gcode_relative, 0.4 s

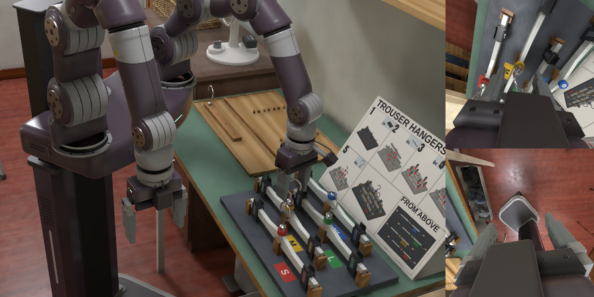R 310 -279 211, 0 0 -100, -52 -85 0, 94. L 470 86 137, 0 0 -100, 44 90 0, 56. Base. Camera 780 -980 931, -36 76 -53, 89 46 6

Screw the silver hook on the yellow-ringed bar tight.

T2 G91 G1 X-0.3 Y-0.3 Z0.1 A-0.3 B-0.3 C0.4 S18.2
